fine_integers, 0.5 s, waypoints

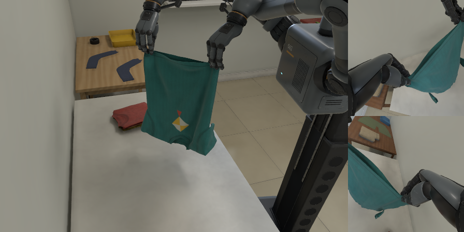R 651 -114 1284, 0 -1 -100, 44 90 -1, 0, tips 15 39 124, 24 51 125, 6 48 125, -13 48 121. L 436 32 1291, 1 0 -100, -79 -62 0, 0, tips 16 -41 125, 24 -54 126, 6 -51 126, -13 -48 121. Base. Camera 658 858 1671, -8 -81 -58, -100 9 2
65073,-11390,128379,7160,30585,-180,0,1496,3894,12389,2377,5057,12494,560,4819,12484,-1264,4795,12133,43551,3192,129086,-28258,13706,-96,0,1591,-4078,12471,2404,-5363,12584,560,-5094,12612,-1261,-4766,12139,0,0,0

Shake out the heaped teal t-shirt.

61868,-15475,126961,7194,30664,-626,0,1886,6137,11478,2279,3674,11897,560,4220,12198,-1218,4794,12133,40351,-845,127566,-28073,14733,213,0,1909,-6530,11470,2290,-3906,11935,560,-4124,12112,-1223,-4853,12135,4,0,-2
